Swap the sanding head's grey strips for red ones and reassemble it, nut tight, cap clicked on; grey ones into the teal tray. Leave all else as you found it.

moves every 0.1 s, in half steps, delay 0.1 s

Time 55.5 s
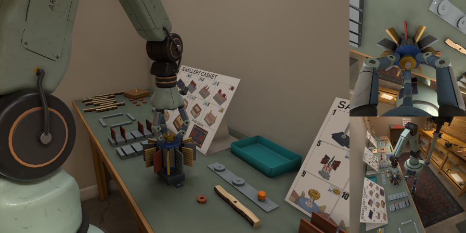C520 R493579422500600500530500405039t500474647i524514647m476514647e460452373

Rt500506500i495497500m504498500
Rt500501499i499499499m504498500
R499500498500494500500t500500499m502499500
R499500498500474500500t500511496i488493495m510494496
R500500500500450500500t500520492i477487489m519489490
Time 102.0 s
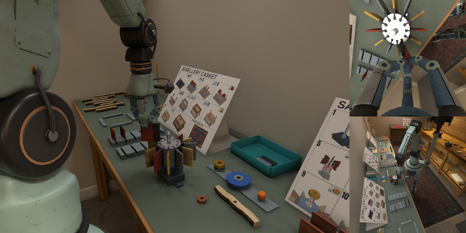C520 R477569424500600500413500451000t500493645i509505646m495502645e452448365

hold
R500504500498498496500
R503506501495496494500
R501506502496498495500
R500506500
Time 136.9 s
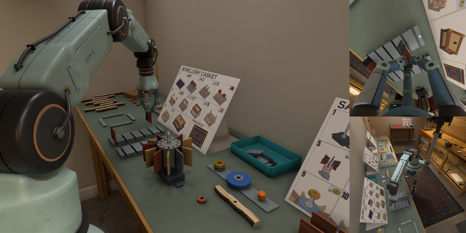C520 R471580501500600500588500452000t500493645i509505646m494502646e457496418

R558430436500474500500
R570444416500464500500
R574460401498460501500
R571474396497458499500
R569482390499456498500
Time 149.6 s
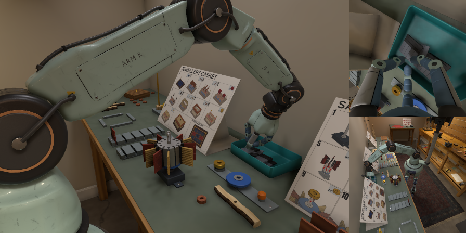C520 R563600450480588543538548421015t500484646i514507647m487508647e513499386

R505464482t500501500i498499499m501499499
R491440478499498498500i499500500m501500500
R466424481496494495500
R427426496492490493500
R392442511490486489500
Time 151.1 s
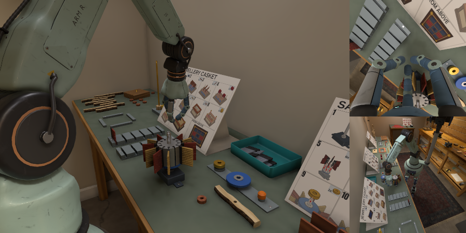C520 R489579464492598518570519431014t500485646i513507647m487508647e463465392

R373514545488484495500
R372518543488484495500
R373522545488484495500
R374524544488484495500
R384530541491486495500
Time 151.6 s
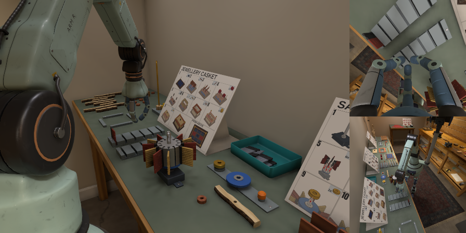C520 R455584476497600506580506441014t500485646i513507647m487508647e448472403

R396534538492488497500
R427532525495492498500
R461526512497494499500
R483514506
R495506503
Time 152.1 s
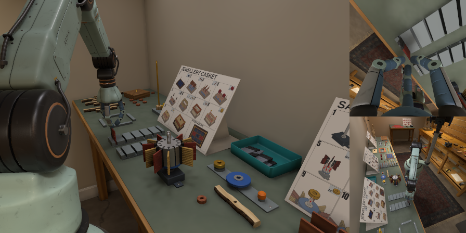C520 R435592483500600500585500448014t500485646i513507647m487508647e440482411

hold
hold
hold
R502508499500498500500
R502518499
R503526501500498500500
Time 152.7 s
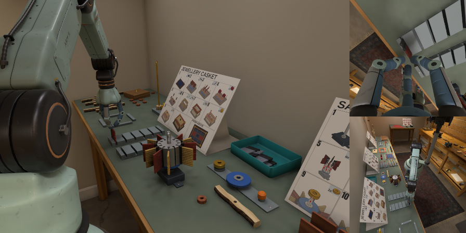C520 R435593483500600500586500449014t500485646i513507647m487508647e440483412

R501526502
R500522500
R499518498
R500510500
hold
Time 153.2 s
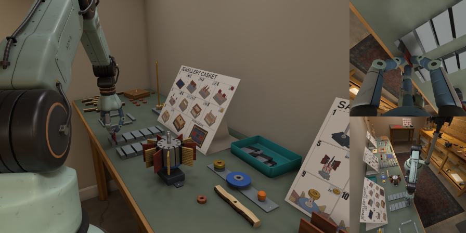C520 R435599483500600500586500449014t500485646i513507647m487508647e440486414

hold
Rt500504500i495497500m504497500
hold
Rt500504501i495497500m505497500
Rt500500501i499500499m505497499
Rt500499500m506497499
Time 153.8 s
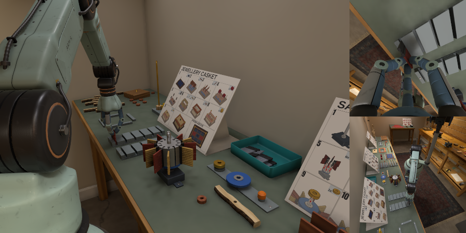C520 R435599483500600500586500449007t500488647i510506648m490505647e440485414

Rt500503499i496498498m503499499
Rt500511495i486492493m511494493
Rt500518490i477487485m520489485
Rt500521487i472484478m525487479
Rt500519488
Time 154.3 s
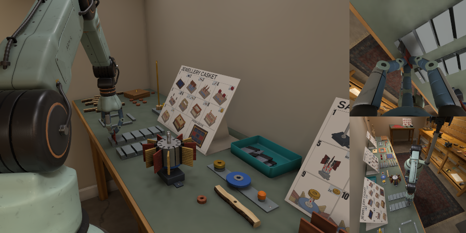C520 R435599483500600500586500449001t500492646i509505647m494502646e440486414

Ri473484479m524488481
hold
Rm523489482
R500496500
R500480500
R500458500
R500432500
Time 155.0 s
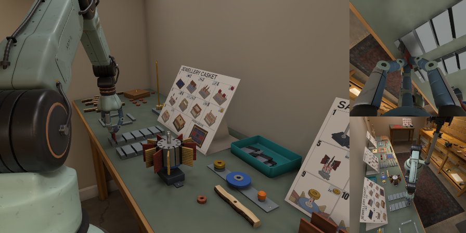C520 R435596483500600500586500449000t500492645i509505646m494502645e440483412

R501412497
R506400481
R517398463
R529402441
R540410427
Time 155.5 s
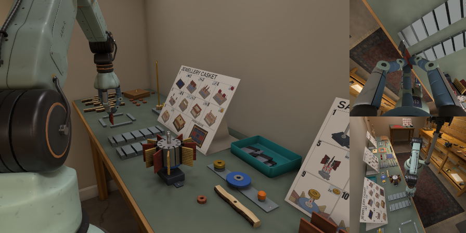C520 R437571478500600501586501449000t500492645i509505646m494502645e442467398

R546418417m524490483
R553424414
R559430411497500499500
R563438411
R568446411
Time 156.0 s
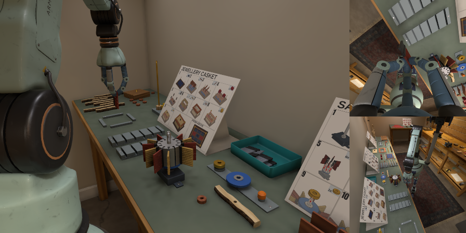C520 R451550454500600501586501449000t500492645i509505646m494502645e447451373

R574450410
R578460410
R584468412
R589480414
R592494415
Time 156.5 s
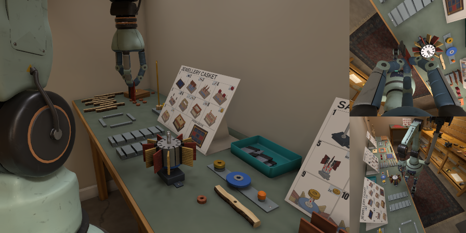C520 R472539430499600501586501449000t500492645i509505646m494502645e446444352

R595514420i473483478m524491482
R594536427
R584566439
R568588453
R548598470
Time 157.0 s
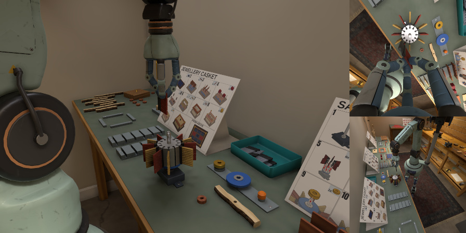C520 R495549411499600500586501449000t500492645i509505646m494502645e449444353

R530598483
R513576491
R505548496
R501524497
R502510499
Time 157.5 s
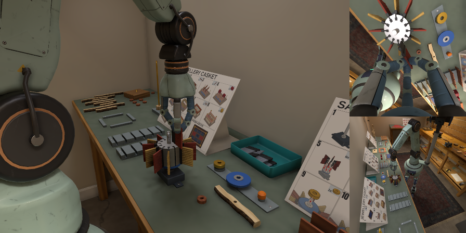C520 R500568407499600500586500449000t500492645i509505646m494502645e457447362

Rm524492483
hold
hold
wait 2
R499504503504496498500
R499508503506492495500
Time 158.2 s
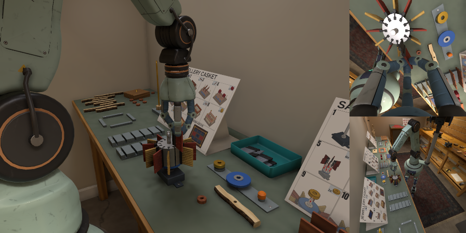C520 R501569407500600500586500450000t500493645i509505646m494502645e457447362

R501508502505494496500
R500506500
R500506500
R500508500
R500506500
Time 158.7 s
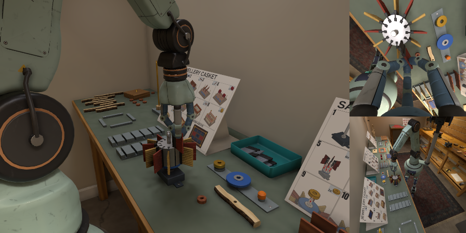C520 R501571408502600503588500453000t500493645i509505646m494502645e457447362

Ri473482478m525493483
hold
hold
R500516500
R500532500
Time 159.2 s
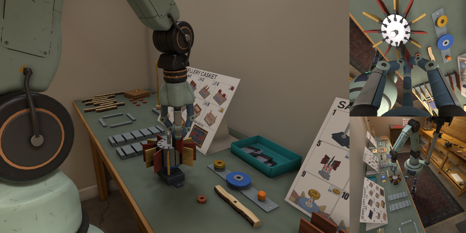C520 R501572408502600503588500453000t500493645i509505646m494502645e457448362

R500544500
R499550498
R499546498
R500536500
R500522500
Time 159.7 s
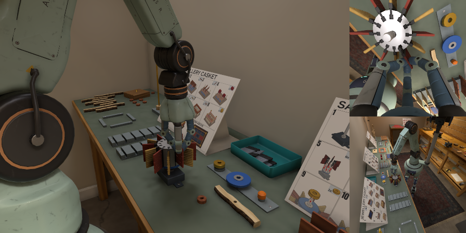C520 R501584408502600503588500453000t500493645i509505646m494502645e464452370

hold
hold
hold
Rt500509495i485490490m513496493
Rt500499500i499500500m501500500
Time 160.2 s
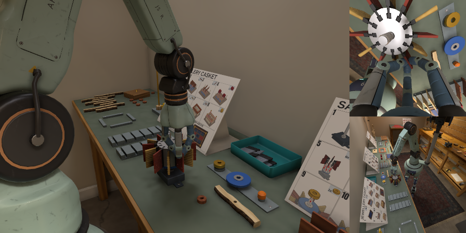C520 R501586408502600503588500453000t500492645i509505647m494502646e464452371

Rt500498500i502501500m498501500
Rt500496500i503502500m497502500
Rm497502499
hold
Rm497502500
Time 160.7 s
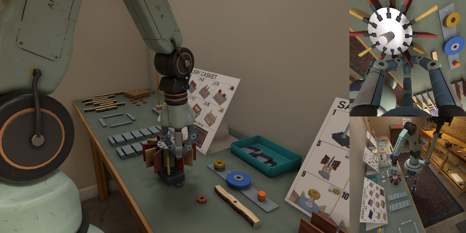C520 R501586408502600503588500453008t500488646i512507647m491504645e464452371

Rt500499501m497503501
Rt500498500
Rt500498501m498502501
hold
hold
R500478500
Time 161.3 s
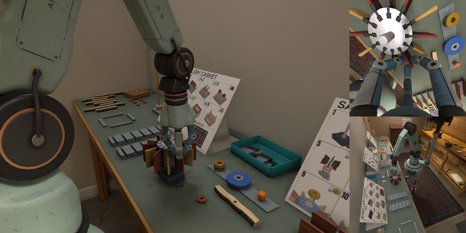C520 R501586408502600503588500453013t500485647i513507647m487507646e464452371

R499458498500498500500t500494500i505503500m495503501
R504450498500492500500t500483500i515509500m485509501
R511450499500486500500t500472500i525514500m476515500
R521458501500472500500t500471500i526515500m474516500
R530472503497456499500m481511499
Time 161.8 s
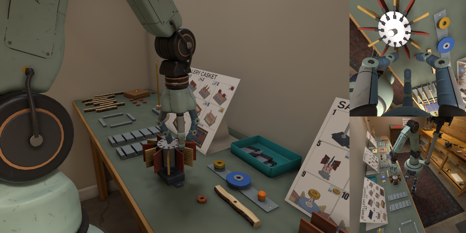C520 R503573407502600504593500464063t500459647i534519647m466520647e459448364

R542488504497444499500i510506499
R548500503497436499500
R549510505497434499500
R549518505499432498500
R551524504499430498500
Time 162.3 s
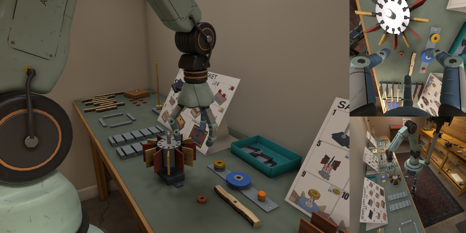C520 R515574409500600502597499523085t500450647i544525647m456525646e467451368

R551526504498432496500
R551532504498430496500
R549534505497430499500
R549538505497430499500
R551542504499432498500
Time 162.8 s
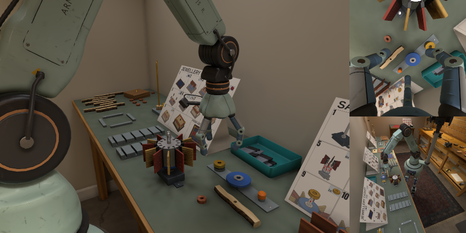C520 R529583410500600501563500578085t500450647i544525647m456525646e479459374

R549546505499432498500
R546548504499434498500
R542548504499444498500
R535544503500452500500
R526538503500464500500
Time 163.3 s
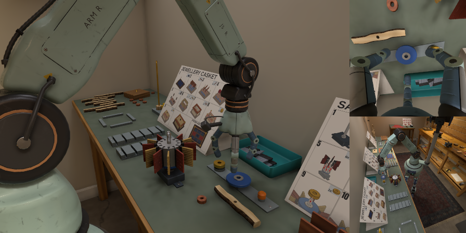C520 R541595411499600500511500599085t500450647i544525647m456525646e491469380

R519534502499474498500
R512526501499486498500
R504516500502494499500
R500508500
R500504500
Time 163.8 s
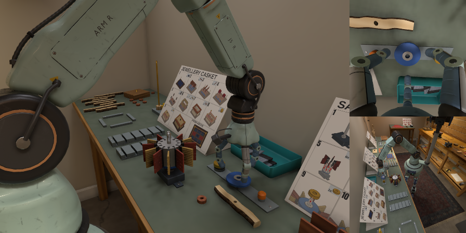C520 R544601411500600500498500600085t500450647i544525647m456525646e495474382

R500502500
hold
hold
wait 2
R500508500
R499518498
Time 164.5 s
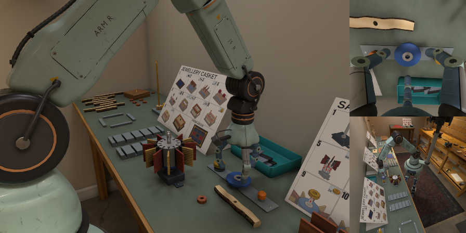C520 R544602411500600500498500600085t500450647i544525647m456525646e496474382

R499526498
R500526500
R500524500
R500518500
R500510500
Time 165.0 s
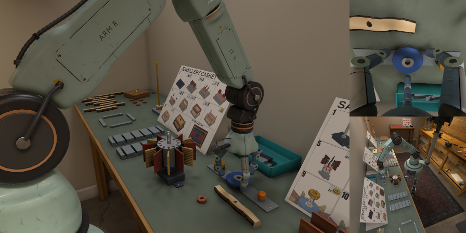C520 R544609411500600500498500600085t500450647i544525647m456525646e498478384

hold
hold
Rt500505500i496497500m505498500
hold
Rt500505500i496498500m504498500
Rt500505500i496498500m504497500
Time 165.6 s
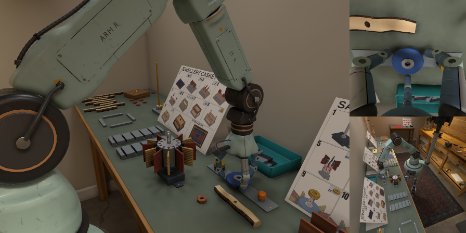C520 R544609411500600500498500600077t500454647i541523647m460524646e498478384

Rt500505500i496498500m504497500
Rt500506500i496498500m504497500
Rt500501500i496498500m504498500
Rt500504499
Rt500510497i488493497m512493497
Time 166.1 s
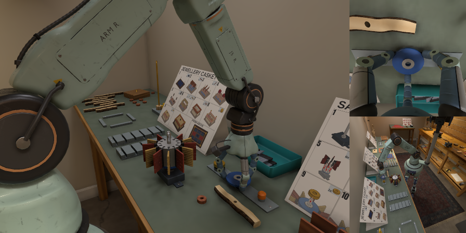C520 R544609411500600500498500600069t500458647i537522647m463521647e498478384

Rt500517495i480488494m520488494
Rt500518495i478487493m522487493
hold
hold
R500490500
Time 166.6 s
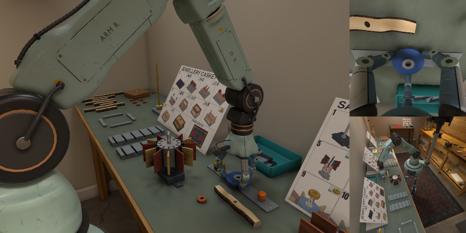C520 R544609411500600500498500600065t500461646i536521646m465521646e498478384

R500476500
R496452502
R488428503498498501500
R472408507498496501500
R454400511500494500500
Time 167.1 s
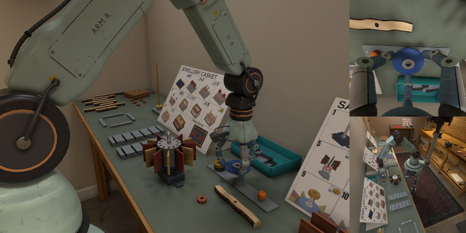C520 R541594412500600500496500600065t500461646i536521646m465521646e490469380

R434404515500490500500
R416412519498488501500
R404424523498488501500
R396438524499486503500
R388454526501484502500
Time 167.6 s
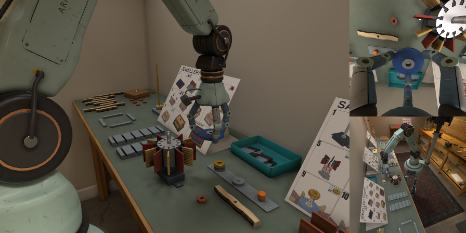C520 R518571417501600500486500599065t500461646i536521646m465521646e469454372

R386468527501484502500
R398488523499486503500
R418506518499490503500
R450516511501494502500
R476518505501496502500t500516496i478489493m520486493
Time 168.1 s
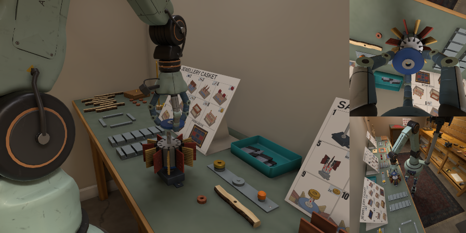C520 R494569422501600500475500597065t500461646i536521646m465521646e457450368

R492514502
R496508502
hold
hold
hold
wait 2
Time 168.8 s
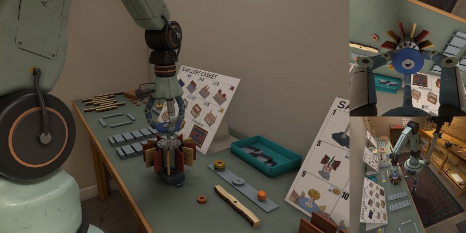C520 R493571422500600500474500597065t500460646i535521646m464520646e458450369

R502502499
R501506497
R501508497
R500506500i480488494m521488493
R500504500
R500504500
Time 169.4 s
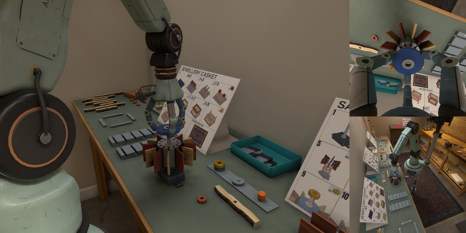C520 R493573422500600500474500597065t500460646i536521646m465521646e458451370

R500506500
R500508500
hold
hold
hold
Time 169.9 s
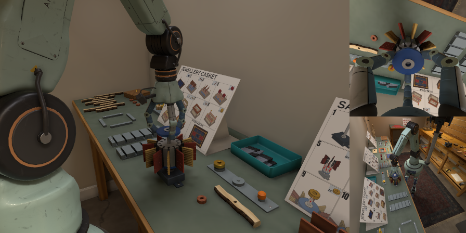C520 R493574422500600500474500597065t500460646i536521646m465521646e459451371

R500510500
R500522500
R500530500
R499530498
R499528498
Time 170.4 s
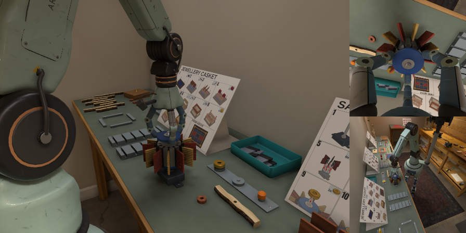C520 R493580422500600500474500597065t500460646i536521646m465521646e461453374

R500520500
R500512500
R500512500498500501500
hold
hold
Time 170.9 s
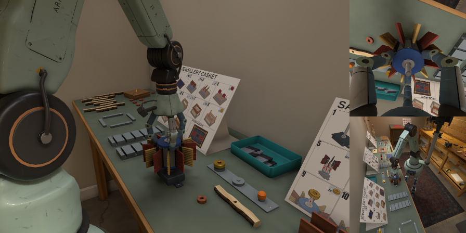C520 R493583422500600500474500597065t500460646i536520646m465521646e462454376

Rt500512497i484491496m515490496
Rt500504499i494497499m505497499
Rt500499500i501500500m499500500
Rt500497500i503501500m498502500
Rt500495500i504502500m496502500
Rt500493500i505503500m495503500
Rt500495500i503502500
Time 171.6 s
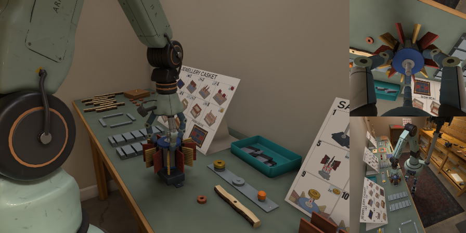C520 R493583422500600500474500597076t500454646i540523646m461523646e462454376

hold
hold
hold
R500490500
R500474500
R500454500
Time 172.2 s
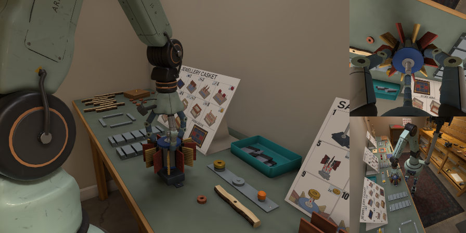C520 R493580422500600500474500597080t500452646i542524646m458524646e461453374

R504438498500498500500t500506500i495497500m505497500
R522428491500484500500t500512500i489494500m510494500
R550426484500466500500t500512500m510494500
R586448485500442500500t500506500i494497500
R615480495500420500500t500504499i494497499m506496499
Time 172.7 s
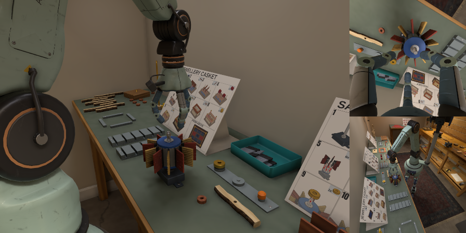C520 R504563419500600501450499587058t500464646i532518646m468519646e459449366

R621524514497414499500t500503500i497498500m503498500
R610562533499418498500t500505499i495497499m505497499
R586592543499432498500t500511497i488493496m512493496
R561612543501448497500t500502500i497499500m502499500
R536620533501466497500t500497502i503502502m497502502
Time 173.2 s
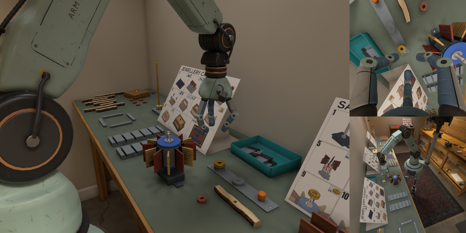C520 R530580427499600499407499536037t500473644i522513644m477513644e480464382

R520616523501480497500
R509588513501490497500t500497501
R503558505
R498530501
R498514501502500499500
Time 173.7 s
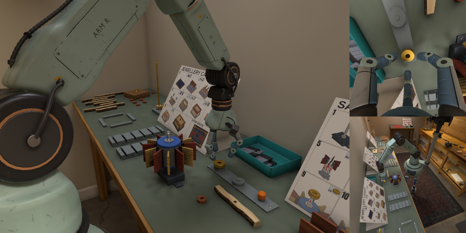C520 R533600430500600499404500527050t500467647i528516647m472516647e488475390

hold
hold
hold
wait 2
R500510500
R500520500
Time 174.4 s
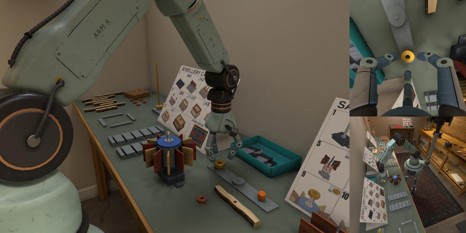C520 R533601431500600500404500527050t500467647i528516647m472516647e489476391

R500526500
R500526500
R500524500
R500518500
R500510500
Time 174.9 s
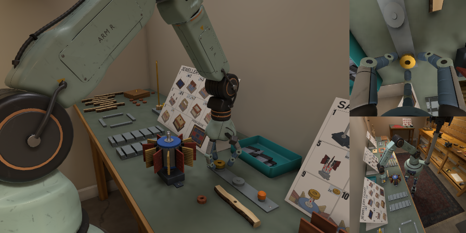C520 R533608431500600500404500527050t500467647i528516647m472516647e491480393

hold
hold
Rt500505500i495497500m504497500
hold
Rt500505500i495497500m504497500
Rt500505500i495497500m505498500
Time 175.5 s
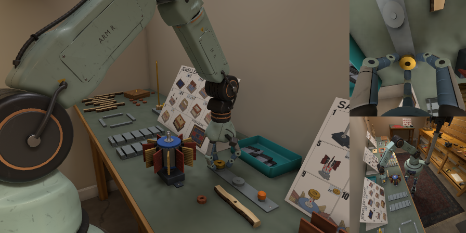C520 R533608431500600500404500527040t500472647i524514647m475514647e491480393

Rt500505500i495497500m505498500
Rt500505500i495497500m505498500
Rt500501500i499499500m501499500
Rt500504498i494496497m506496497
Rt500509496i488493494m511493495
Rt500512495i485491492m514492493
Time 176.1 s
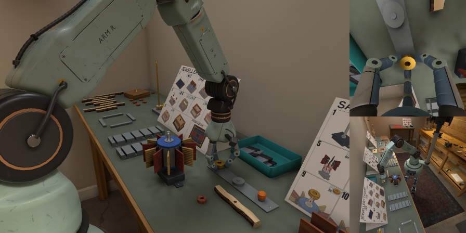C520 R533608431500600500404500527032t500476647i520512647m478512647e491480393

Ri486492493
hold
Ri487492494
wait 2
R500490500
R498476501
